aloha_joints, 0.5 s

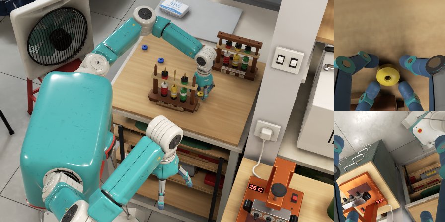R joints 147 78 -95 93 135 -115 -40, 349 -297 1197, 0 0 -100, 0 100 0, 126, tips 0 -73 123, 72 0 123, 0 72 123, -72 0 123. L joints 71 81 -74 95 -86 76 50, 476 433 778, -1 0 -100, 94 34 -1, 37, tips 0 26 123, 26 0 123, 0 -25 123, -26 0 123. Torso joints 313. Base. Camera 373 -1029 2349, -2 65 -76, 100 6 3
[1.235, 1.405, -1.300, 1.662, -1.505, 1.330, 0.868, 0.30, 0.000, 0.026, 0.123, 0.026, 0.000, 0.123, 0.000, -0.025, 0.123, -0.026, 0.000, 0.123, 2.561, 1.368, -1.660, 1.620, 2.354, -2.010, -0.696, 1.00, 0.000, -0.073, 0.123, 0.072, 0.000, 0.123, 0.000, 0.072, 0.123, -0.072, 0.000, 0.123, 0.313, 0.000, 0.000, 0.000]

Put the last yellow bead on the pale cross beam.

[1.234, 1.405, -1.302, 1.667, -1.520, 1.326, 0.867, 0.23, 0.000, 0.021, 0.123, 0.021, 0.000, 0.123, 0.000, -0.021, 0.123, -0.022, 0.000, 0.123, 2.561, 1.368, -1.660, 1.620, 2.354, -2.010, -0.697, 1.00, 0.000, -0.073, 0.123, 0.072, 0.000, 0.123, 0.000, 0.072, 0.123, -0.072, 0.000, 0.123, 0.313, 0.000, 0.000, 0.000]
